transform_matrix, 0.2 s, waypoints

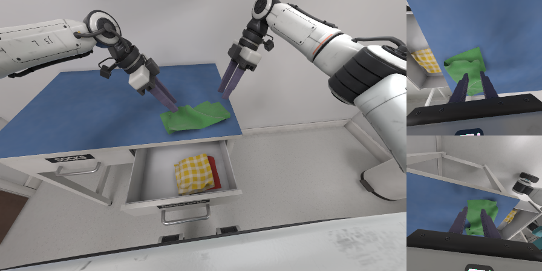R 603 -145 825, -10 39 -92, -99 -13 6, 40. L 557 52 821, 5 -46 -89, 99 11 0, 36. Base. Head -7 52. Camera 145 -9 1148, 62 -7 -78, -12 -99 0
right matrix: 0.092 -0.990 -0.104 0.603 -0.913 -0.125 0.387 -0.145 -0.396 0.060 -0.916 0.825; gripper: 0.040
left matrix: -0.094 0.994 0.050 0.557 0.883 0.106 -0.457 0.052 -0.459 0.001 -0.888 0.821; gripper: 0.036
base: 0.000 0.000 0.000
head: -0.121 0.901

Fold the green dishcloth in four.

right matrix: 0.173 -0.980 -0.098 0.604 -0.915 -0.197 0.352 -0.136 -0.364 0.029 -0.931 0.820
left matrix: -0.100 0.994 0.053 0.559 0.883 0.113 -0.456 0.060 -0.459 0.002 -0.889 0.818
